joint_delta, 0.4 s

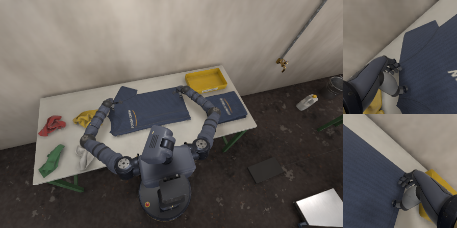R joints 74 43 -84 68 61 -48 33, 706 -304 826, 0 0 -100, 100 2 0, 50, tips 15 14 125, 21 79 125, 4 79 125, -13 80 122, -28 81 109. L joints 75 44 -84 73 58 -52 39, 698 296 842, 0 0 -100, -100 -1 0, 50, tips 14 -14 124, 21 -79 125, 4 -79 126, -13 -80 122, -28 -82 109. Torso joints 640. Base. Camera -212 84 2170, 47 -17 -87, -26 -96 5

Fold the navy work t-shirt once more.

R495499500498497505502501t500500500i500500500m500500500r500500500l500500500 L478493499487484523507501t500500500i500500500m500500500r500500500l500501500 B500500500
